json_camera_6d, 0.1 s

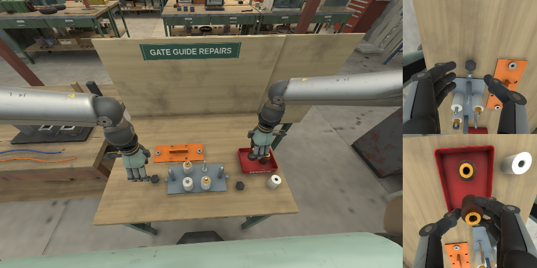R 249 78 679, 0 68 73, 6 73 -68, 36, tips 0 -24 144, 23 18 144, 0 30 147, -23 19 145. L -236 144 597, -1 64 77, -5 -76 64, 53, tips 0 36 145, 23 -34 147, 0 -35 147, -23 -35 147. Base. Camera 1523, 0 -64 -77
{"right": {"position": [0.249, 0.078, 0.679], "rotation": [0.998, -0.046, 0.041, 0.062, 0.732, -0.678], "gripper": 0.036, "thumb": [0.000, -0.024, 0.144], "index": [0.023, 0.018, 0.144], "middle": [0.000, 0.030, 0.147], "ring": [-0.023, 0.019, 0.145]}, "left": {"position": [-0.236, 0.144, 0.597], "rotation": [-0.999, 0.032, -0.036, -0.048, -0.765, 0.642], "gripper": 0.053, "thumb": [0.000, 0.036, 0.145], "index": [0.023, -0.034, 0.147], "middle": [0.000, -0.035, 0.147], "ring": [-0.023, -0.035, 0.147]}, "base": [0.000, 0.000, 0.000]}

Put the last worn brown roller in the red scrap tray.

{"right": {"position": [0.252, 0.078, 0.680], "rotation": [0.998, -0.048, 0.037, 0.061, 0.733, -0.677], "gripper": 0.021, "thumb": [0.000, -0.013, 0.141], "index": [0.023, 0.018, 0.144], "middle": [0.000, 0.013, 0.143], "ring": [-0.023, 0.017, 0.144]}, "left": {"position": [-0.236, 0.144, 0.597], "rotation": [-0.999, 0.034, -0.035, -0.048, -0.765, 0.642], "gripper": 0.054, "thumb": [0.000, 0.037, 0.145], "index": [0.023, -0.035, 0.147], "middle": [0.000, -0.035, 0.147], "ring": [-0.023, -0.035, 0.147]}, "base": [0.000, 0.000, 0.000]}
